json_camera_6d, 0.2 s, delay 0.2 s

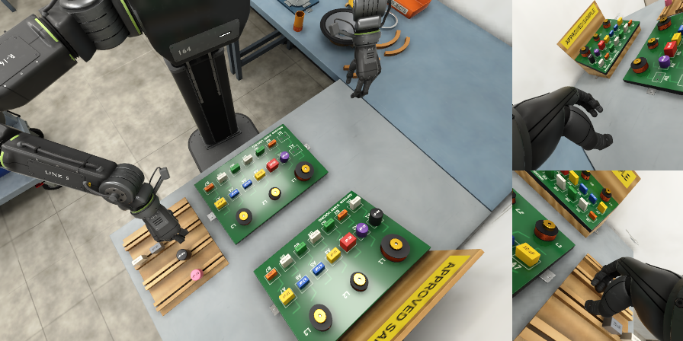R -211 155 629, 2 35 94, 61 74 -29, 25, tips 13 21 105, 20 58 106, 5 58 105, -9 34 56, -18 32 50. L 281 -244 673, 1 35 94, -25 -91 34, 39, tips 12 -14 105, 20 -65 106, 5 -65 105, -8 -33 56, -18 -32 50. Base. Camera 702, -2 -35 -94
{"right": {"position": [-0.211, 0.155, 0.629], "rotation": [0.794, -0.574, 0.198, 0.607, 0.741, -0.287], "gripper": 0.025, "thumb": [0.013, 0.021, 0.105], "index": [0.020, 0.058, 0.106], "middle": [0.005, 0.058, 0.105], "ring": [-0.009, 0.034, 0.056], "little": [-0.018, 0.032, 0.050]}, "left": {"position": [0.281, -0.244, 0.673], "rotation": [-0.969, 0.236, -0.075, -0.247, -0.906, 0.344], "gripper": 0.039, "thumb": [0.012, -0.014, 0.105], "index": [0.020, -0.065, 0.106], "middle": [0.005, -0.065, 0.105], "ring": [-0.008, -0.033, 0.056], "little": [-0.018, -0.032, 0.050]}, "base": [0.000, 0.000, 0.000]}

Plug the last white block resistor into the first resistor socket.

{"right": {"position": [-0.301, 0.219, 0.607], "rotation": [0.796, -0.572, 0.201, 0.606, 0.741, -0.290], "gripper": 0.025, "thumb": [0.013, 0.020, 0.105], "index": [0.020, 0.058, 0.106], "middle": [0.005, 0.058, 0.106], "ring": [-0.008, 0.034, 0.056], "little": [-0.017, 0.033, 0.050]}, "left": {"position": [0.281, -0.244, 0.673], "rotation": [-0.969, 0.236, -0.075, -0.247, -0.906, 0.344], "gripper": 0.039, "thumb": [0.012, -0.014, 0.105], "index": [0.020, -0.065, 0.106], "middle": [0.005, -0.066, 0.105], "ring": [-0.008, -0.033, 0.056], "little": [-0.018, -0.032, 0.050]}, "base": [0.000, 0.000, 0.000]}
